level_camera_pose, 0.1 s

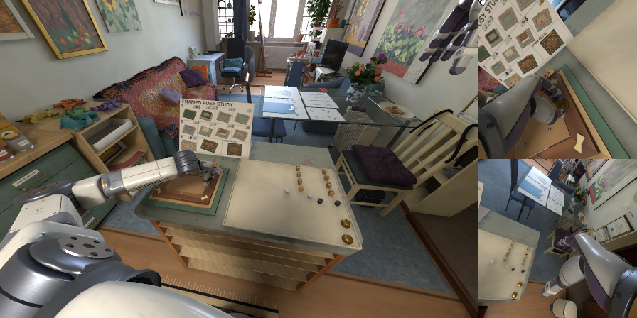R 373 56 339, 0 100 0, 42 0 91, 96, tips 15 -12 123, 21 106 124, 4 106 125, -13 107 122, -28 104 102. L -134 542 469, -1 100 -1, -20 -1 -98, 15, tips 17 -31 124, 24 -61 125, 6 -60 125, -10 -42 57, -22 -41 52. Base. Head 25 41. Camera 599, 0 66 75, 100 0 0
R593514335500600500542500591096t500500500i500500500m500500500r500500500l500500500 L467636367499600499480499402015t500500500i500500500m500500500r500500500l500500500 B500500500 E500500

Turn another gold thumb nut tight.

L466636367500600499444499417000t498480493i498510497m499509496r499499499l500500499
